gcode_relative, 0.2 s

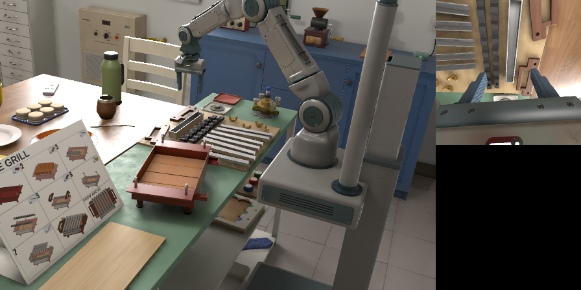R 607 -202 190, 1 -15 -99, 99 13 -1, 74. Base. Camera -164 1429 802, 33 -84 -43, -92 -39 7

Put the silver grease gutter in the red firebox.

G91 G1 X-0.6 Y-5.7 Z-15.5 A2.8 B0.1 C-3.3 S74.2
